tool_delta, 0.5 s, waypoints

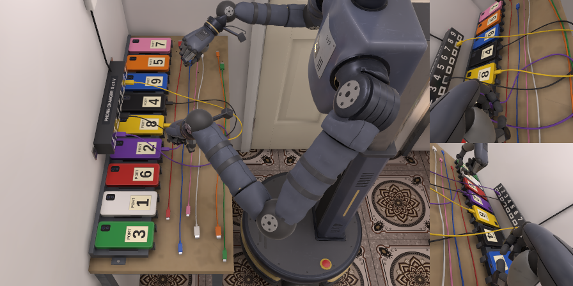R -89 1037 1066, -42 89 -15, -56 -39 -73, 1, tips 18 35 106, 18 59 108, 7 43 74, -10 40 66, -22 40 59. L -86 1056 730, -3 99 -15, 52 -12 -85, 0, tips 18 -36 107, 18 -58 108, 6 -43 74, -10 -40 66, -22 -39 59. Base. Camera 1144, 0 82 58, 100 0 0

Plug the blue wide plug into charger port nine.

R451446523535494552499t500500500i500500500m500500500r500500500l500500500 L405640538503510433500t500500500i500500500m500500499r500500500l501500500 B500500500
